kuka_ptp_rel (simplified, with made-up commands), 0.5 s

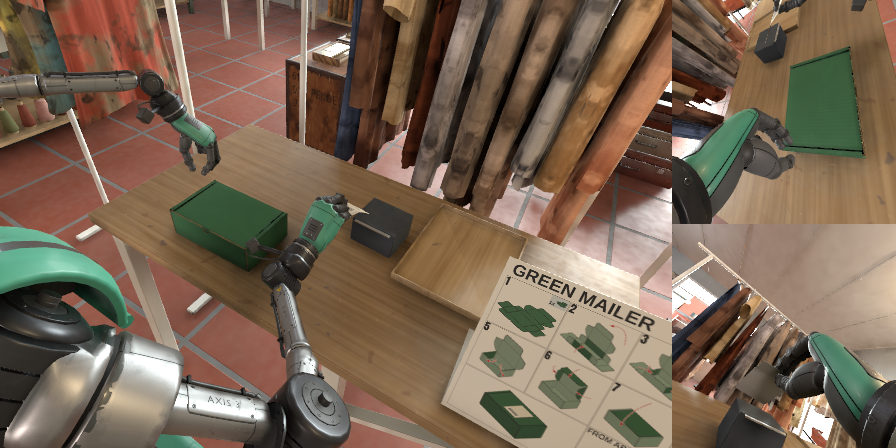R joints 40 42 -67 91 -74 -59 122, 628 -184 164, 95 -5 -30, 30 -1 95, 0, tips 15 39 124, 23 51 125, 6 50 125, -10 43 56, -22 42 51. L joints 84 46 -86 78 98 -60 -29, 574 194 140, -8 12 -99, -54 83 14, 14, tips 15 -32 124, 24 -61 125, 6 -61 125, -10 -40 66, -21 -39 59. Torso joints 293. Base. Camera 24 -500 714, 66 35 -66, 52 -85 7

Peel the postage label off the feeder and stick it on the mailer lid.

R: PTP_REL {A1 -3.26, A2 -11.57, A3 -3.78, A4 0.32, A5 -7.59, A6 -8.54, A7 -6.95}
R: GRIP(0.1)
L: PTP_REL {A1 0.15, A2 0.13, A3 0.05, A4 0.20, A5 0.00, A6 -0.13, A7 0.11}
L: GRIP(13.6)
